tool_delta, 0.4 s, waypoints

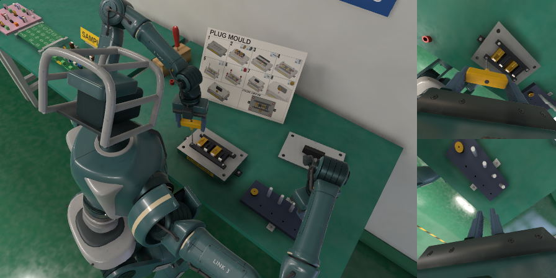R 285 763 341, 0 100 -1, 93 1 36, 16. L -44 784 668, 0 100 -3, 98 -1 -22, 75. Base. Camera 944, 2 79 61, 100 -2 0

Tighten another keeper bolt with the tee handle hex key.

R500500499500500500500 L502503500498501403490 B500501500
